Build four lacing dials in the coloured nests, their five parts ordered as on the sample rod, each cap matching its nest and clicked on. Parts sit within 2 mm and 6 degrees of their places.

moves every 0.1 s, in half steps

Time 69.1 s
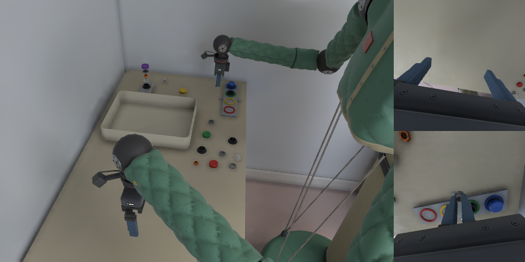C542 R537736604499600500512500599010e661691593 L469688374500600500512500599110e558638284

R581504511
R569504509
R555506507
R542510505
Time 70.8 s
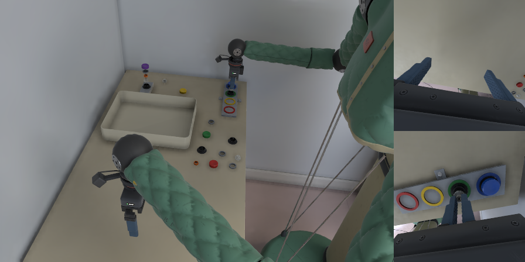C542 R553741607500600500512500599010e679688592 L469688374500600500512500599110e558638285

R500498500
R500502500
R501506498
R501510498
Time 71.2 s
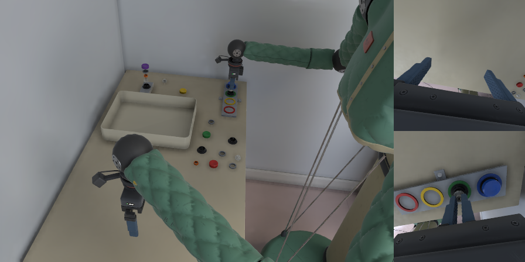C542 R552742606500600500512500599010e678688592 L469688374500600500512500599110e558638285

R502510501
R503508499
R503508499
R503508499
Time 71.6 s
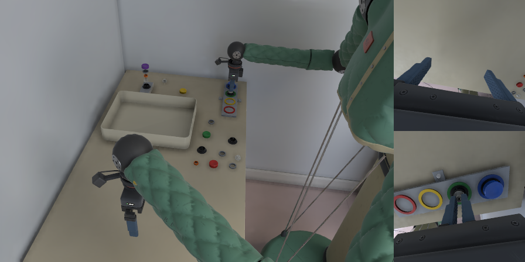C542 R553745607500600500512500599010e678688591 L469688374500600500512500599110e558638285

R503508499
R501508498
R501510498
R501508498
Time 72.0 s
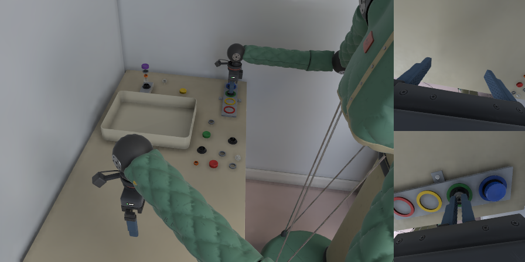C542 R552747606500600500512501599010e678689591 L469688374500600500512500599110e558638285

R503504499
hold
hold
R503500499500500500510
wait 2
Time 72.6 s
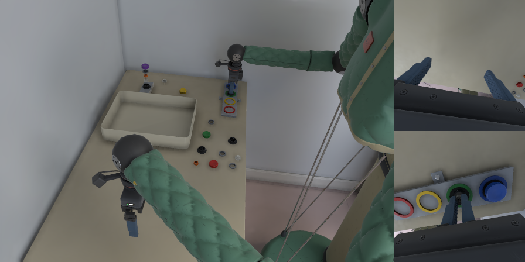C542 R552748606499600500512500599010e678689590 L469688374500600500512500599110e558638285

hold
hold
hold
hold
hold
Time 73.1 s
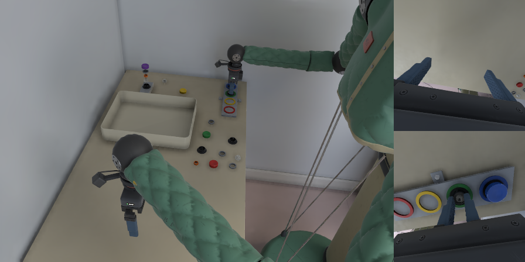C542 R552748606500600500512500599020e678689590 L469688374500600500512500599110e558638285

R502488501
R502468501e489500504
R491462496500506500500
R472470489500516500500
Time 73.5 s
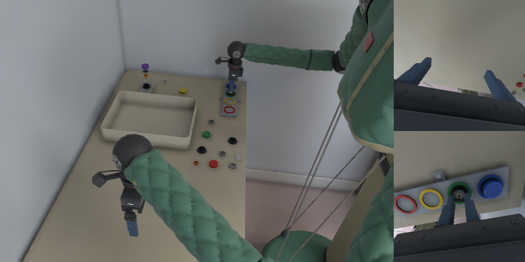C542 R552744607500600500512500599020e678689590 L469688374500600500512500599110e558638285

R457482483500524500516
R447490481500530500500
R443494479500534500500
R442494478500534500500
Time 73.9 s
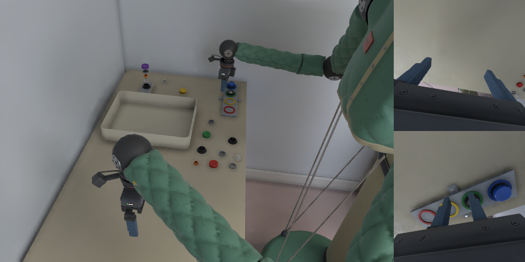C542 R541741602500600500534500594036e666696585 L469688374500600500512500599110e558638285

R442494478500534500500
R443496479500534500500
R444496477500534500500
R442496478500534500500
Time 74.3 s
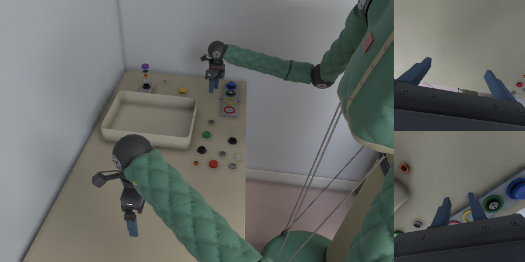C542 R527740597500600499558501582036e651703578 L469688374500600500512500599110e558638285

R443498479500534500500
R443498479500534500500
R443498479502534501500
R443500479502534501500
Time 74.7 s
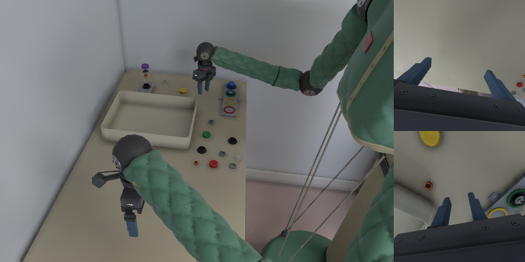C542 R514740592500600500577500564036e637707569 L469688374500600500512500599110e558638285

R443502479500534500500
R443502481500534500500
R448504483500532500500
R456510485499528502500
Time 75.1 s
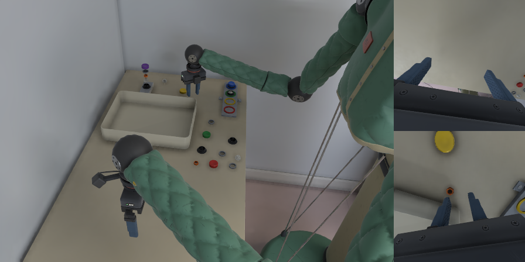C542 R502742588501600499591500542036e623710560 L469688374500600500512500599110e559638284

R472514489501518503500
R489520495502508501500
R500518500
hold
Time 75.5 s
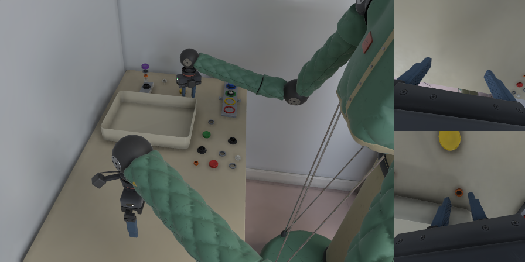C542 R498746586500600500594500534036e619710556 L469688374500600500512500599110e559638284

hold
hold
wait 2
R503498504
hold
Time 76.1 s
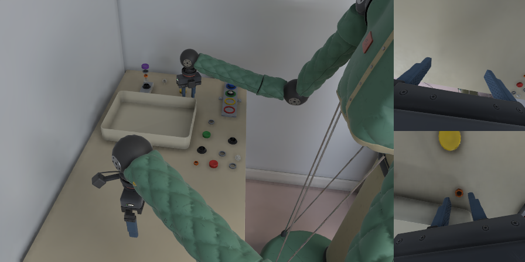C542 R498746586500600500594500534036e619710556 L469688374500600500512500599110e559638284

R503500504
hold
hold
R503514499500510500500
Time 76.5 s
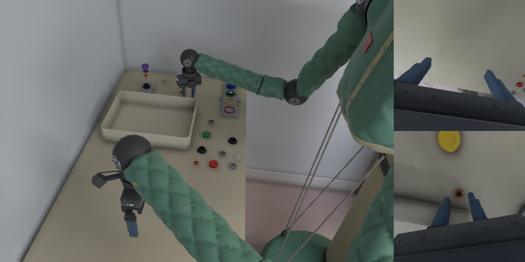C542 R498746587500600500594500534036e619710556 L469688374500600500512500599110e559638284

R501530498499520502500
R501530498499516502500
R502520501500506500500
R502508501
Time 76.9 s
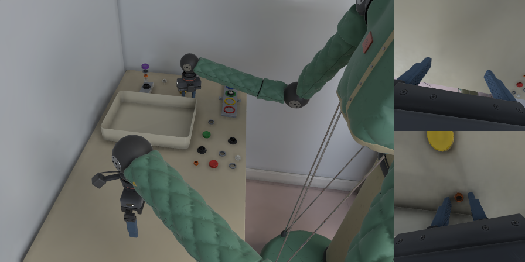C542 R498752586500600500597500525036e619712553 L469688374500600500512500599110e559638284

hold
R502498501500500500471
hold
R502500501
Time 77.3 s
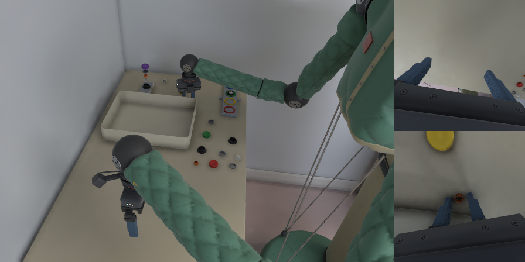C542 R497752586500600500597500525022e619712552 L469688374500600500512500599110e559638284

hold
hold
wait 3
R502484501
R504468502500498500500
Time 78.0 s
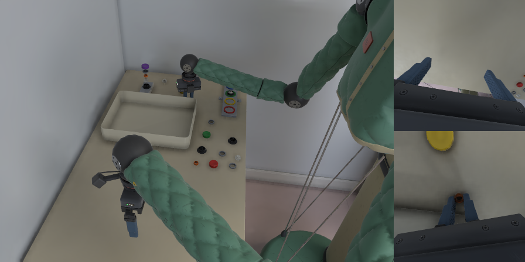C542 R498752586500600500597500525018e619712553 L469688374500600500512500599110e559638284

R509456504498488499500
R521456508496478498500
R535458515495470496500
R548464519495464496500
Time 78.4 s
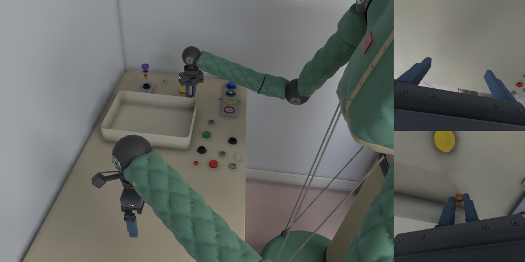C542 R500743587501600499593500536018e622710558 L469688374500600500512500599110e559638284

R556474523495464496500
R562482524494464495500
R562488524495464493500
R561492525496462494500
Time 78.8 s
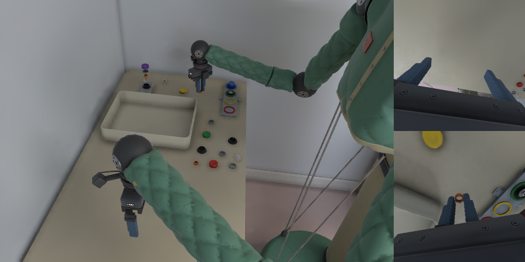C542 R512738592505600496580498560018e633707569 L469688374500600500512500599110e559638284

R559496525495462496500e545472558
R562496524494464495500e553454582
R564496525494464495500e557434602
R563498526495462496500e554420607
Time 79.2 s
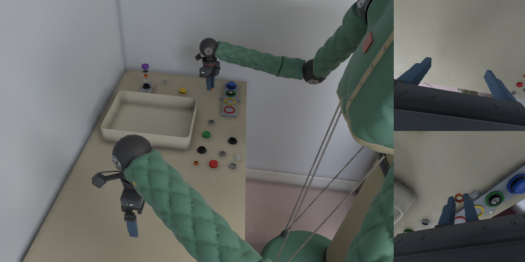C542 R527738598512599496557497582018e646697586 L469688374500600500512500599110e558638284

R563500526495462496500e549420595
R562500524494464495500e540440564
R562500524494464495500e537454543
R560502523495464496500
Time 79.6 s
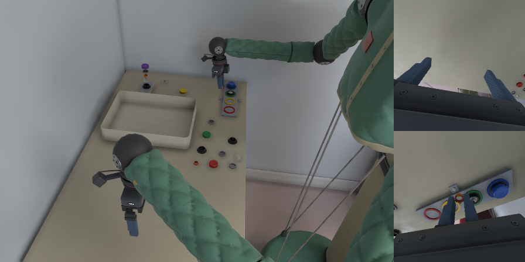C542 R540738604516599496530499595018e658682602 L469688374500600500512500599110e558638285

R553504519497468496500
R544508515497474496500
R530512508499486497500
R520516501
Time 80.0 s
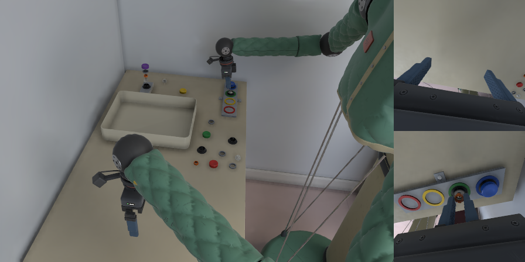C542 R550741607520598498512500599018e665676607 L469688374500600500512500599110e558638285

R510510498500500500500
hold
hold
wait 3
R502496496
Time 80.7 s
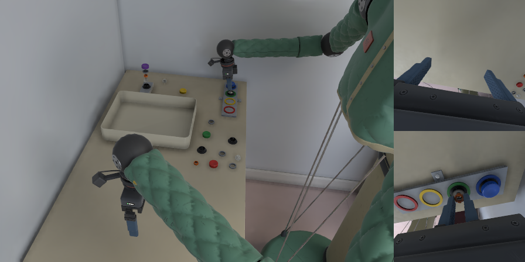C542 R551742607520598497512500599018e666676607 L469688374500600500512500599110e558638285

hold
hold
hold
R503498499
R504502497
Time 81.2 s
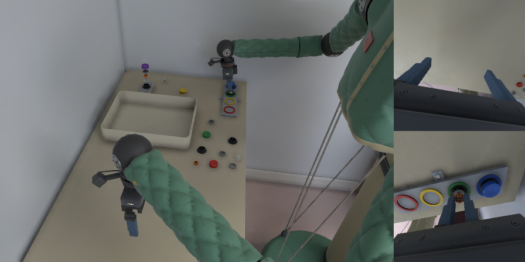C542 R551743607520598497512500599018e666676607 L469688374500600500512500599110e558638285

R506506496
R506508496
R505508498
R503508499
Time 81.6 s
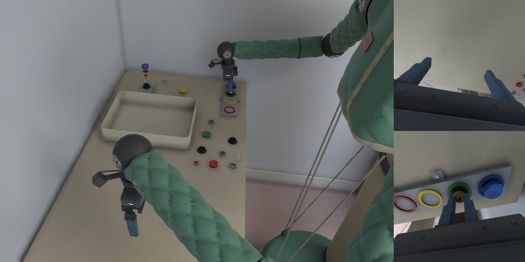C542 R552745607520598497512500599018e667677606 L469688374500600500512500599110e558638285

R503504499
R503500499
R507498499
R510498498
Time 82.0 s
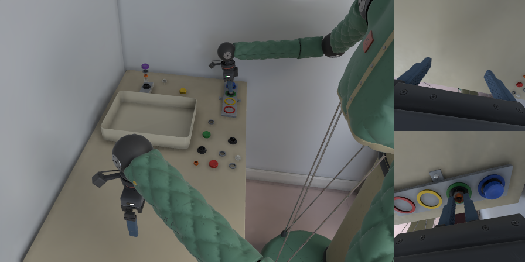C542 R552746607520598497512500599018e667677606 L469688374500600500512500599110e558638285

R508498497500500509500
R503500499503500517500
R501504498504500524500
R499506497504500529500
